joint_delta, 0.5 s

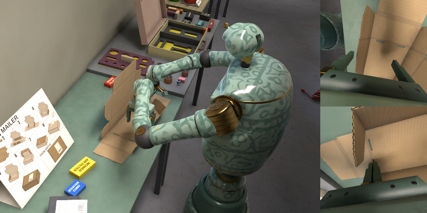R joints 65 30 -77 88 85 -97 86, 520 -150 847, 16 0 -99, -1 100 0, 2. L joints 61 17 -68 92 101 -125 20, 455 56 888, -1 1 -100, 100 1 -1, 110. Torso joints 350. Base. Camera -122 1382 2115, 27 -74 -61, -90 -42 11

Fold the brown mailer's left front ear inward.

R495491498476504505485498 L439607562516455542365501 T498 B500500500
